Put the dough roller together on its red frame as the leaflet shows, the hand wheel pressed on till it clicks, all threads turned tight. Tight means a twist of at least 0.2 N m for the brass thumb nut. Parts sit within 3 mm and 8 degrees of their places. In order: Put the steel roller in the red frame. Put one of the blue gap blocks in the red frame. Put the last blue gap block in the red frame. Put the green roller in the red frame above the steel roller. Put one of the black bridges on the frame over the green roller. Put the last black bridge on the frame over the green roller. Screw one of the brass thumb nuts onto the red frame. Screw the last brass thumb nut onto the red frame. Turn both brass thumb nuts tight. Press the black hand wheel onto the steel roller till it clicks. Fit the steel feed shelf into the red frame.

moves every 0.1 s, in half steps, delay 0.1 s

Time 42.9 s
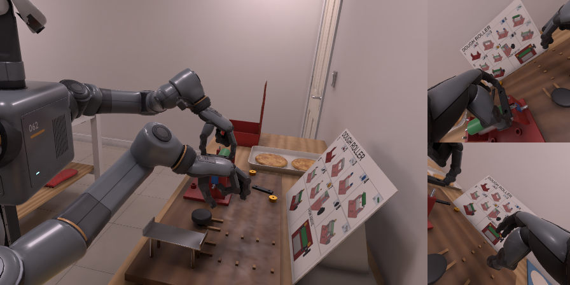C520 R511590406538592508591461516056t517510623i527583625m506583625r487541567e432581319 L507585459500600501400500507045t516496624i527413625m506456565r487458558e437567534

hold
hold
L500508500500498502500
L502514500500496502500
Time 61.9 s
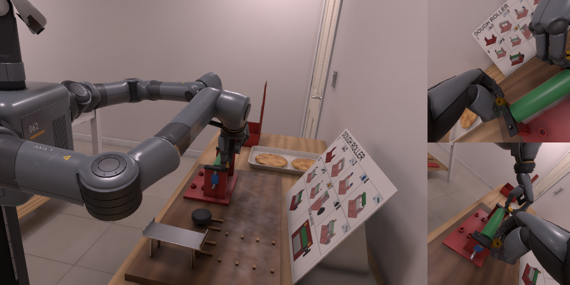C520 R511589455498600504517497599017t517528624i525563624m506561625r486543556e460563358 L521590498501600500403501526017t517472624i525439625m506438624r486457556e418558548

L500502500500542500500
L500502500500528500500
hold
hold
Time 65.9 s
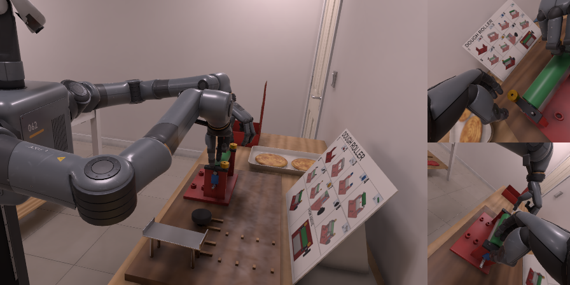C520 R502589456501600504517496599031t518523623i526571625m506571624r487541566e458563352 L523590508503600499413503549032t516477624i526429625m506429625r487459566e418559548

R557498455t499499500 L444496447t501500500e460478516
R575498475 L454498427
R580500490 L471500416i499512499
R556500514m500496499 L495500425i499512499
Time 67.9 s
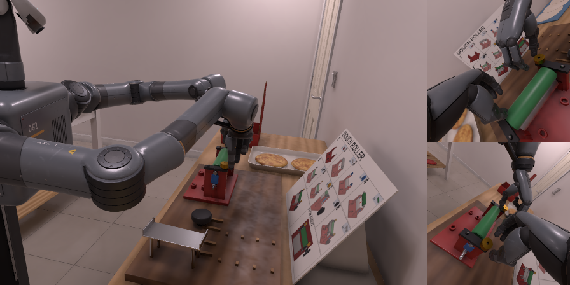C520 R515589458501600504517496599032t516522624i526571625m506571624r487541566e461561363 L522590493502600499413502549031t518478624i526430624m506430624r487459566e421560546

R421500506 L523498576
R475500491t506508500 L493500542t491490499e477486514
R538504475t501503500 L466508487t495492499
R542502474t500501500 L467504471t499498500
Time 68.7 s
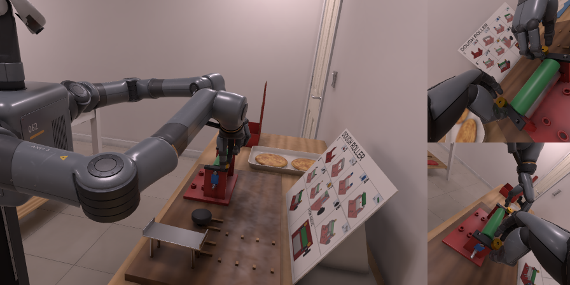C520 R510589455501600504517496599032t517522624i526571625m506571625r487541566e460562357 L520589499503600500413503549032t517477624i526429625m506429624r487459566e418558548

hold
L500500498
R500500498 L502500500
L502500502
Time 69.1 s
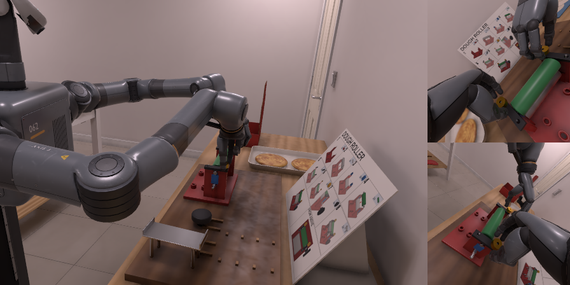C520 R510589455501600504517496599032t517522624i526571625m506571625r487541566e460562357 L521590499503600499413503549032t517477624i526429625m506429624r487459566e418558548

hold
R500500502
hold
R518498504 L492498482
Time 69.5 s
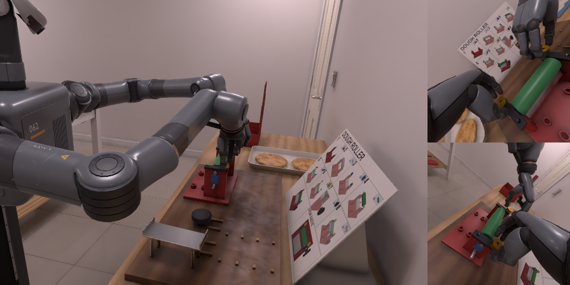C520 R511589455501600504517496599032t517522624i526571625m506571625r487541566e460562357 L521590499503600499413503549032t517477624i526429625m506429624r487459566e418558548

R550498513500500498500 L482498451500498500500
R540498523 L494500460
R486500530 L525500507
R438500524 L540500553
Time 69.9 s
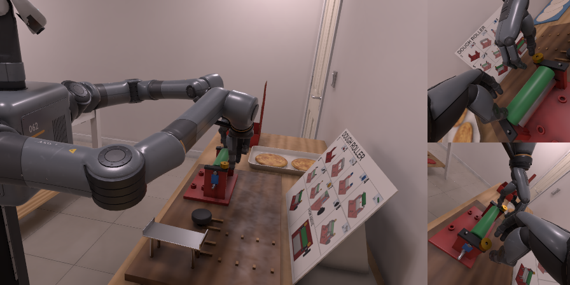C520 R515589459502600504517496599033t515521624i526571625m506571625r487541566e461561363 L521589494503600500412503548032t517478624i526429625m506429624r487459566e420559546

R418500509t502501500e492508460 L534500572
R424500492t509507500e488506449 L518498571
R458500467t506509499e485506444 L492502547t498494499
R500502451t501502500e488504459 L470502508t499498500
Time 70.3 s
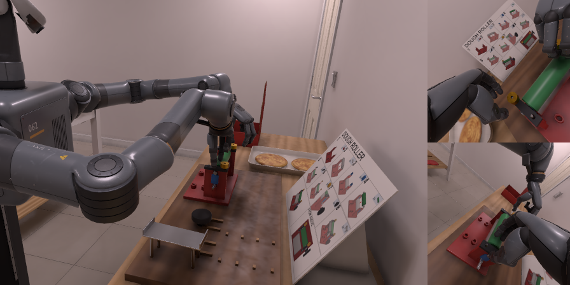C520 R502589457502600504517496599032t518523624i526571625m506571625r487541566e459563353 L524590507503600499413503548032t517478624i526429625m506429624r487459566e419559547

R541498451 L454498464t500500499
R568500467 L454498437t500501500
R585500483 L463502425
R575502503m500491498 L484506431i499507499m500501500
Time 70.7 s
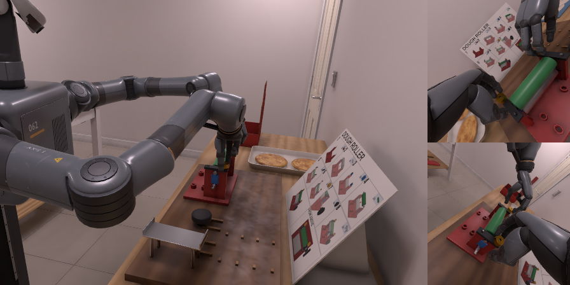C520 R511589452501600504516495599037t517522624i526576625m506575625r487541566e459562353 L517588499504600499412504548035t516477623i526426625m506425625r487459566e415557549

R544502526i499493499m500497499 L508510451i500502499m500504500
R500500541i500498500m500499500 L531500490
R455498540m500501500 L544498534i500499500
R427498528i500501500e496502473 L544498564
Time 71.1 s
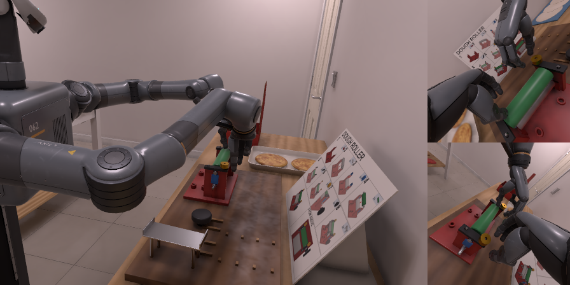C520 R517589456501600504517496598031t517522624i526570625m506570624r487541566e461561362 L520590492503600500413503548032t516478624i526430624m506429624r487459566e420559547

R420500512 L533498574m500499500
R431500498 L518498569t496494499e486490507
R466502477 L495502544t498495499
R505502464 L470500508t500498500
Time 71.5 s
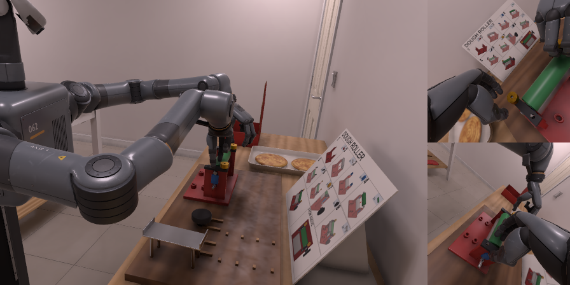C520 R502589458502600504517496598033t517522624i526571625m506571624r487541566e459562355 L525590506503600499413503548033t517478624i526429625m506429625r487459566e421559546

R542498464 L452498465
R569498474 L454498439t501500500
R582500487500500500500 L463504425
R569502502m500494499 L483506433i500505500m500501500
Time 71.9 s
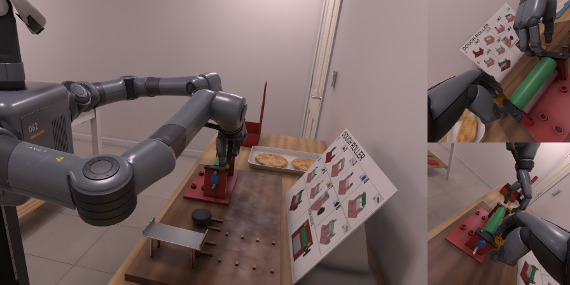C520 R512589452501600504516496599035t517522624i526575625m506573625r487541566e459562354 L517588499504600500412504548034t517477623i526427625m506426625r487459566e415557549

R539500520i500496500m500498500 L506508452
R497498536 L531500490
R455498538m500501500 L544500534
R429500526e495504474 L544498562
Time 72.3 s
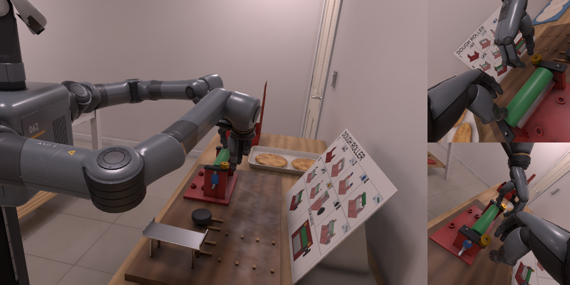C520 R517589457501600504516496599032t517522624i526571625m506570624r487541566e461561362 L520590492503600500413503548031t517477623i526429625m506429625r487459566e419559547

R420500510e492500460 L533498574i500499500
R429502497e492504461 L520498570t494495500
R466504477t502504499 L495502544t497495500
R505502464t500501499 L470500508t499499500
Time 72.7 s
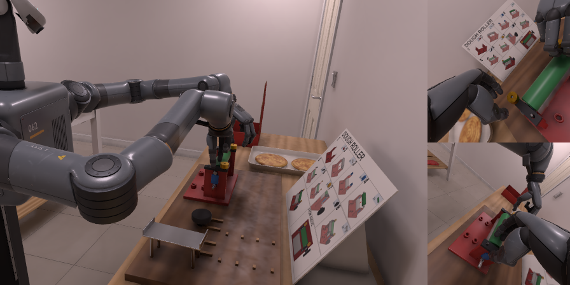C520 R502589457502600504516496599032t517522624i526571625m506571624r487541566e459562353 L525590507503600499413503548032t516478624i526429625m506429625r487459566e419558547

R542498464 L452500465
R567498473t500499500 L452498437t501500500
R582500487 L463502425500500500500i500503499
R569500502m500495499 L483504433i499507499
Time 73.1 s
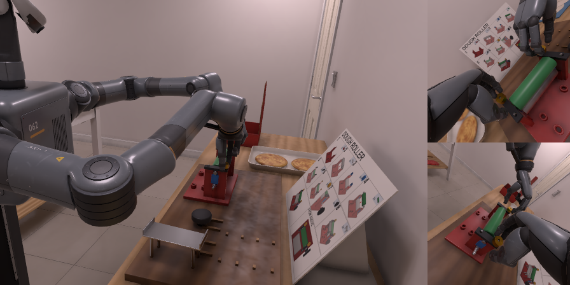C520 R512589452501600505516495599035t517522623i526575626m506573625r487541566e459562354 L517589499504600500412504548035t516477624i526426625m506426625r487459566e415557549

R539498520i500496499 L506508452i500502500m500504500
R497500534 L531500490m500501500
R455500538 L544500532i500499500
R429500528i500501500e495504474 L544498562
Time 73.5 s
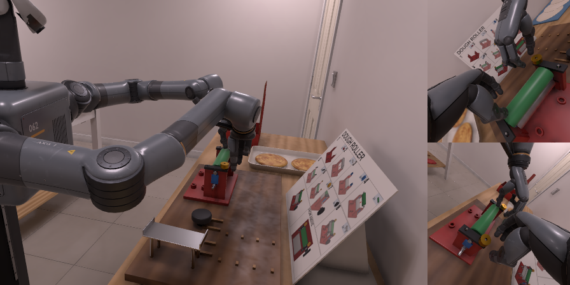C520 R517589457501600504516496599032t517522623i526570625m506571624r487541566e461561362 L520590492503600500412503548031t517477624i526429625m506429625r487459566e419559547

R420500512e492500460 L533498574
R431500498t504506500e490506459 L519498575t493497499
R468504479e490506461 L499502553t492493499
R507502467t500501500 L474504509t498498500
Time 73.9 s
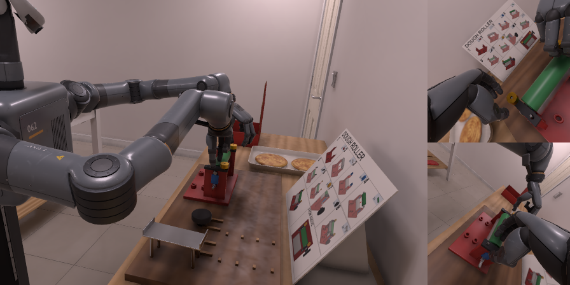C520 R502589458502600504516495599032t517522623i526571625m506571624r487541566e459562355 L525589506503600499412503548033t518478624i526429625m506429625r487459566e421559546

R543498462 L452500463
R567496471 L450496436
R581500484 L463500425e495492503
R549504500498502500500m500495499 L483506433i500505500
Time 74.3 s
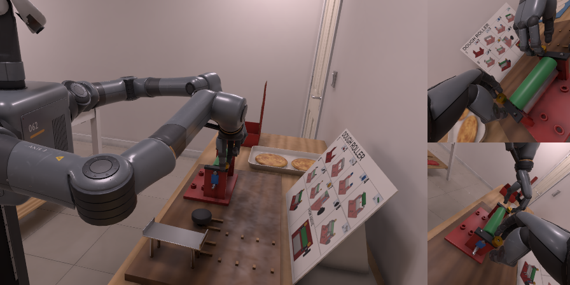C520 R512589452501600505516495599035t517522623i526575625m506573625r487541566e459562354 L517589499505600500412504547035t516477624i526427625m506426625r487459566e414557549

R490504516494502501500i500495499m500499500 L506510450
R459504522494500501500i500499500 L531500490
R470500516 L544496534t501500500
R490500508498500500500 L544498562
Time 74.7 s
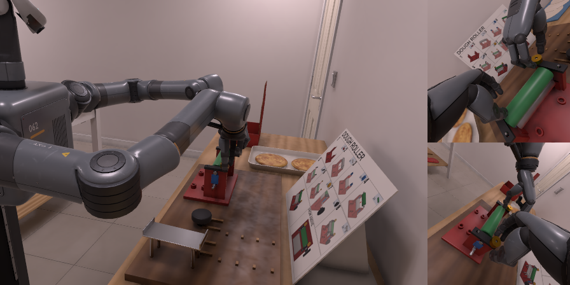C520 R511590455501600501517498599032t517523623i526571625m506571624r487541566e460561358 L520590492503600500412503548032t516477624i526429625m506429625r487459566e419559547

L535502575
L515502554502500500500t495495499
R504502503 L481508494503500505500t497496499
L465504464503500505500t499499500
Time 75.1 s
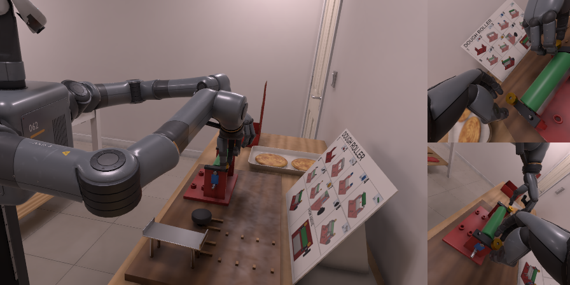C520 R511590456501600501517499599032t517522623i526571625m506571624r487541566e460561358 L523590502501600500412501548032t517477624i526429625m506429625r487459566e420559547

L477498473
L493498492
hold
L502502502
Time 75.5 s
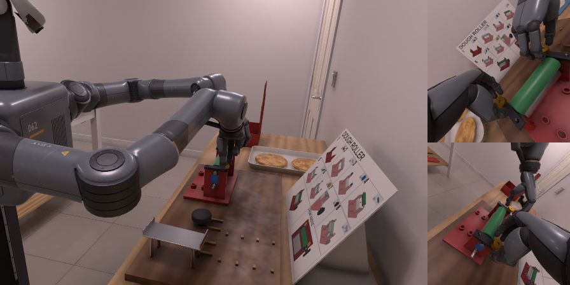C520 R510590455501600501517499599032t517522623i526571625m506571624r487541566e460561358 L520590499501600501412500548032t516477624i526429625m506429625r487459566e419559547

hold
hold
R496496499 L496496497
hold
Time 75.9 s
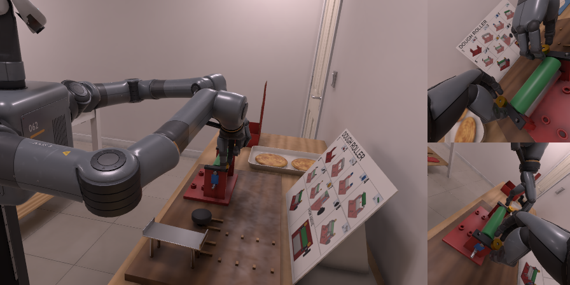C520 R511590455501600501517499599032t517522623i526571625m506571624r487541566e460561358 L520590499500600501412500548032t516477624i526429625m506429625r487459566e419559547

L500498500
hold
hold
R500500498t500502500i500497500m500497500 L500502498502500500500t501496500i500505500m500503500
R500502498t500508500i499492500m500492500 L502504498502500502500t501494500i499507500m500509500
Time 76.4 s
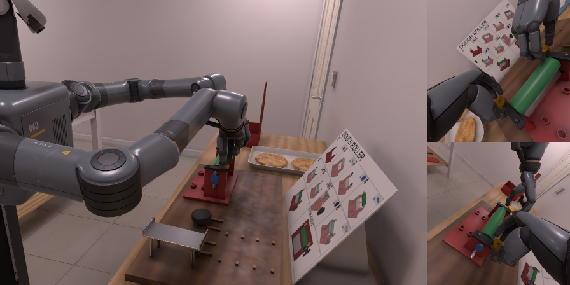C520 R510590455501600501517499599032t517523623i526571625m506571624r487541566e460561358 L520590499500600501412500548031t516477624i526430625m506429625r487459566e419559547

R500502498t500503500i500496500m500498500 Lt500494500i499507500m500510500
Rt501509498i500496499m500496499r500500499 Lt500495500i499506500m500505500
Rt502519494i499491497m500492496r500500497 Lt500493498i500504499m500502499
R500500500500502500500t503530488i499485495m500485494 L498500500500504500500t502481494i499510497m500506497r500500498
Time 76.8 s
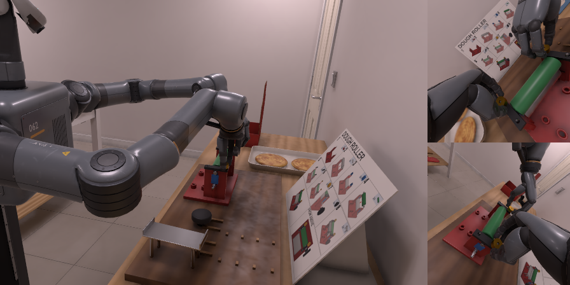C520 R510590455501600501517499599021t517528623i525566625m506566624r487541566e460561358 L521590499499600501412499548020t517473624i525436625m506438625r487459566e420559547

R500500500500516500500t503530488i499485495r500500497 L500500500500516500500t504470488i499515494m500512494r500500497
R500498500500532500500i499485495r500500497 L500500500500534500500t504468486i499517493m500513493
R500498500500554500500t505529488m500488495 L500500500500554500500t504467487i498519493m500514494r500500497
R502500500500570500500i499485495r500500497 L500498498500570500500r500500497
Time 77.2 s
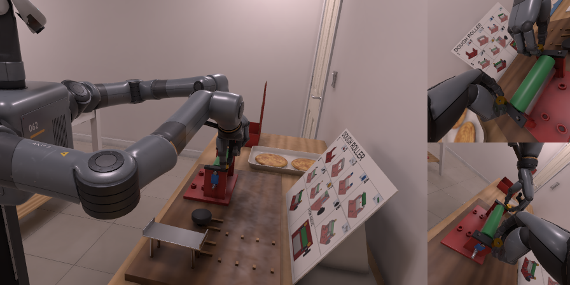C520 R510590455501600501533499595016t516531622i525564624m506562623r487541562e459560355 L520591499499600502422499563015t518470623i525436625m506440623r487459563e422560545

R502500500500578500500 L500498498500578500500t502469487i498521492m500513494
R500500500500580500500r500501497 L499500496500580500500t500470487r500500497
R500500500500580500500 L499500496500582500500t498472489i498520493m500510495
R500500498500578500500 L497498495502580502500t496474490i498519493m500509496r500499497
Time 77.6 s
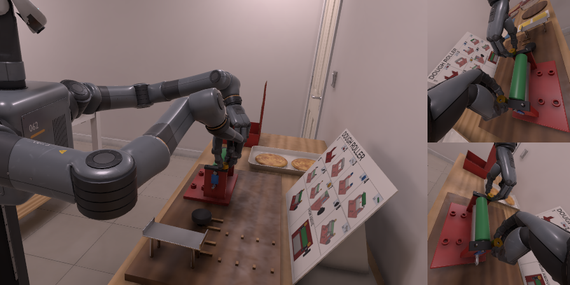C520 R510590455500600501574499567016t516531623i525564624m506562623r487541559e459559354 L521591499500600501461499592014t522469623i525436625m506441624r487459560e430563540

R500500498500574500500t507530488r500501499e508492539 L497498495502576502500t495475490m500507496
R500500498500570500500 L495498495502570502500t495476491i499518494m500506497
R501500496500562500500 L495498497502562500500t493477491m500505497r500499499
R501500496498552500500 L492498498502554500500t498478492m500502498
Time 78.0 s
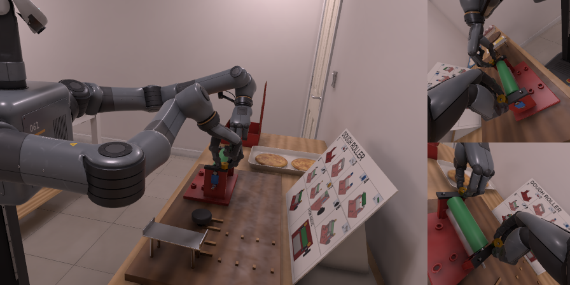C520 R510590456500600502598499520016t514530623i525563624m506562623r486542557e461558362 L521591499500600501515499599013t518469623i525435625m506444623r487458557e443561528

R501500496498534500500 L492496498502534500500t502480493i499515495m500499500r500499499
Rt511531487 Lt502481494
Lt506482494i499518494m500500501
hold
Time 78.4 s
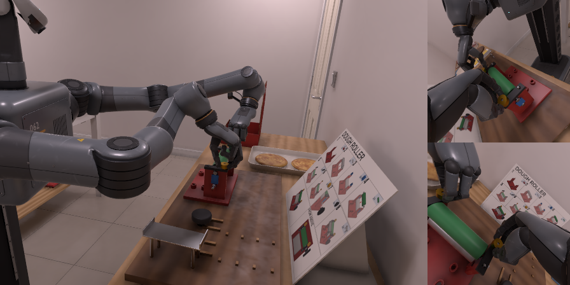C520 R510590456501600502600499496015t512530623i525562624m506562623r486543557e462558368 L521591498500600500539500592010t511467622i525437625m506445622r486457556e449559521

Rt509524492i499491497m500491496 Lt506486496i499513496
Rt503508498i500497499m500497499 Lt502495499i500504499m500500499
Rt499500500i500501500m500501500 L493496505t499500500i500499500m500499500
Rt500499500i500501500m500501500 Lt500501500i500498500m500498500
R498500498498498500500t500499500i500501500m500502500 L495494505i500498500m500497500e499488506
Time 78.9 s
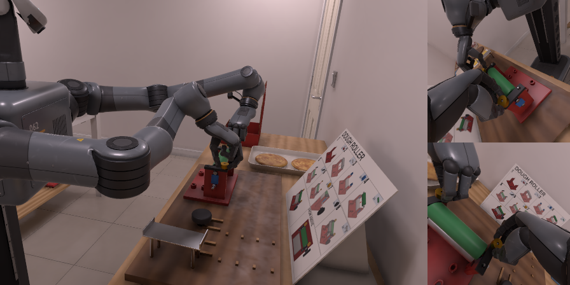C520 R511590455501600502600499495019t512528623i525564624m506563624r486543557e462558368 L521590498500600500540500592014t510470623i525436625m506444622r486457556e449559521

R498500500500476500500t500498500i500502500m500503500e498496479 L497480505t502501500i500497500m500497500e496478507
R498498500500454500500t501494500i501506500m500506500r500499501 L495464503500494502500t503504500i501495500m500492500r500501502e496474507
R498498498502440498500t503494500i501506500r500499505 L487460501495480503500t505510500i501491499m500485501r500501505e484486527
R498498498502434498500t504496501m500504501r500498506 L480466500489468504500t504512500i501490499m500484501r500501505e465500550
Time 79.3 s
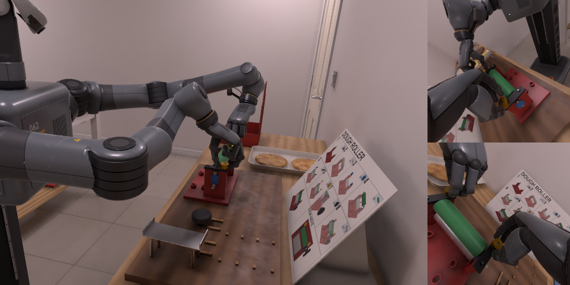C520 R510590455501600501599499512025t512525623i525566624m506567624r487542557e461557364 L520587498499600500538500592020t511472623i525433625m506439623r486457557e448556522

R498500498500432498500t503499501i500502501r500499506 L471472500481456504500t503508501m500489502r500501505e442510570
R500498500500430498500r500499505 L467472501476448505500m500495501r500501505
R500498502502430500500t501501500 L463472500475444503500t501501500r500501505
R500498500502432498500 L462472498474444499500
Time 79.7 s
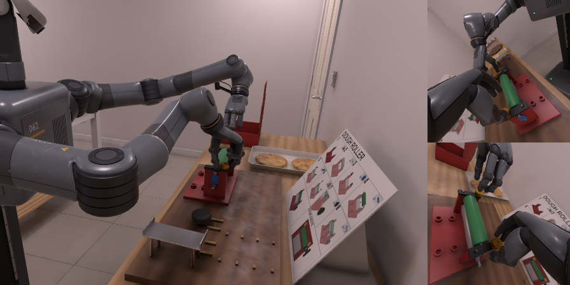C520 R510590455502600502581497559033t516521624i526571625m506571624r487540565e459559354 L515580498498599488509512599043t515483624i526423624m506424624r487459563e437557535

R500498498502432498500r500500501 L462476498474444497500t501500500
R500498498502432498500 L464480498475448495500
R500498500500436498500 L470486498480458496500
R500500500500444498500 L478494497487470495500
